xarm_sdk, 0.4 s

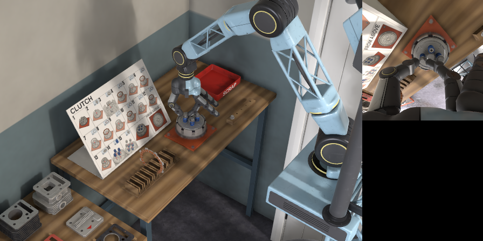R 667 50 118, 0 0 -100, -75 -66 0, 14, tips 0 -20 175, 30 125 157, 0 18 178, -30 123 159. Base. Camera -359 1367 1486, 48 -60 -65, -78 -63 1
arm.set_servo_cartesian([667.1, 50.2, 118.4, -179.9, 0.1, -48.7])
arm.set_gripper_position(79)
arm.move_thumb(0.0, -19.7, 175.4)
arm.move_index(30.3, 124.7, 157.0)
arm.move_middle(0.0, 17.8, 178.2)
arm.move_ring(-30.3, 122.6, 158.9)
base.move(0.0, 0.0, 0.0)

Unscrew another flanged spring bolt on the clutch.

arm.set_servo_cartesian([667.5, 49.9, 112.8, -179.9, 0.1, -57.2])
arm.set_gripper_position(77)
arm.move_thumb(0.0, -19.1, 175.4)
arm.move_index(30.3, 124.9, 157.2)
arm.move_middle(0.0, 17.9, 178.1)
arm.move_ring(-30.3, 125.0, 157.2)
